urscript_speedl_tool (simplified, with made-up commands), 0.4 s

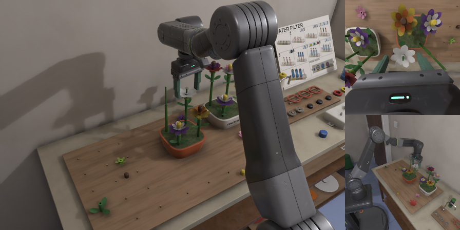R 52 564 890, 0 100 0, -80 0 -60, 78. Base. Camera 794, 0 60 80, 100 0 0

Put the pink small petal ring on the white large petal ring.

speedl(in_tool([0.010, -0.007, -0.023, 0.00, 0.01, 0.00]), a=5)
rq_move(127)
set_base([0.000, 0.000, 0.000])
